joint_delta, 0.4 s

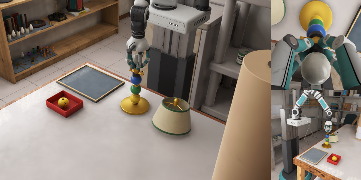R joints -19 25 115 0 40 149, 511 153 246, 0 0 -100, -65 -76 0, 23, tips 0 -20 147, 19 -6 147, 11 16 147, -11 16 147, -18 -6 146. Torso joints 897. Base. Camera 1581 910 1005, -67 -48 -57, -60 80 4

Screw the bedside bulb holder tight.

R500500500500500663497t500500500i500500500m500500500r500501500l500500500
